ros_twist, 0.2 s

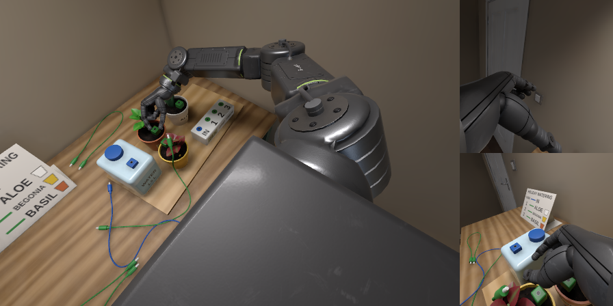R 498 -230 205, -47 58 -66, 78 63 -1, 9, tips 13 24 105, 13 55 105, 5 37 62, -8 34 55, -18 33 50. L 431 339 636, 82 -17 -55, -36 -90 -25, 81, tips 13 10 103, 18 -89 104, 3 -89 105, -11 -90 102, -24 -88 86. Base. Head -54 60. Camera 93 -54 710, 29 -40 -87, -81 -59 0

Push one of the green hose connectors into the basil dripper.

right_twist: {linear: {x: -0.044, y: -0.001, z: 0.038}, angular: {x: -0.53, y: -0.40, z: 0.08}}
right_gripper: {position: 0.011}
right_thumb: {thumb_x: 0.000, thumb_y: 0.000, thumb_z: 0.000}
right_index: {index_x: 0.000, index_y: 0.000, index_z: 0.000}
right_middle: {middle_x: 0.000, middle_y: 0.000, middle_z: 0.000}
right_ring: {ring_x: 0.000, ring_y: 0.000, ring_z: 0.000}
right_little: {little_x: 0.000, little_y: 0.000, little_z: 0.000}
left_twist: {linear: {x: -0.003, y: -0.001, z: 0.001}, angular: {x: 0.00, y: 0.00, z: 0.00}}
left_gripper: {position: 0.081}
left_thumb: {thumb_x: 0.000, thumb_y: 0.000, thumb_z: 0.000}
left_index: {index_x: 0.000, index_y: 0.000, index_z: 0.000}
left_middle: {middle_x: 0.000, middle_y: 0.000, middle_z: 0.000}
left_ring: {ring_x: 0.000, ring_y: 0.000, ring_z: 0.000}
left_little: {little_x: 0.000, little_y: 0.000, little_z: 0.000}
cmd_vel: {linear: {x: 0.000, y: 0.000}, angular: {z: 0.00}}
head: {pan: 0.00, tilt: 0.00}
